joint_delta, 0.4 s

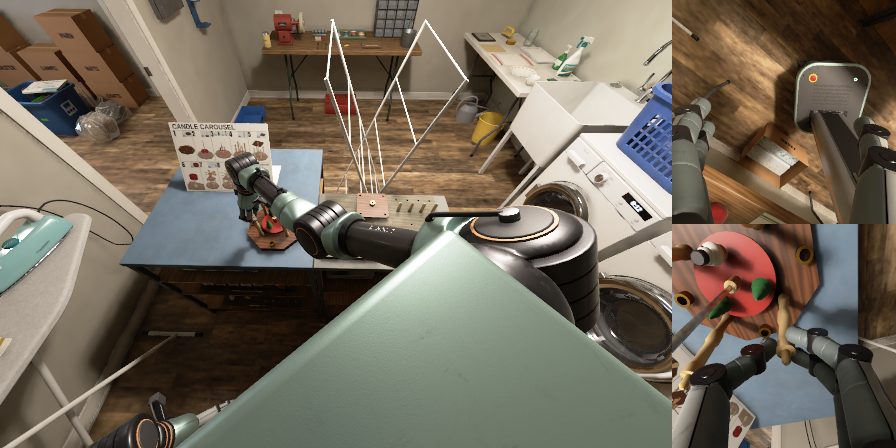R joints 49 -10 41 -1 -80 -119, 677 -104 952, 16 12 -98, -59 81 1, 8, tips 0 -14 145, 12 10 146, -12 13 147. L joints -36 5 138 2 -102 92, 225 257 924, 0 4 -100, -3 -100 -4, 126, tips 0 75 145, 12 -74 147, -12 -74 147. Torso joints 846. Base. Camera 110 -43 1597, 45 -35 -82, -61 -79 0

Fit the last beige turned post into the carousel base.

R501500495500503500504t500498500i500503500m500502500 L500500500500500500500 B500500500
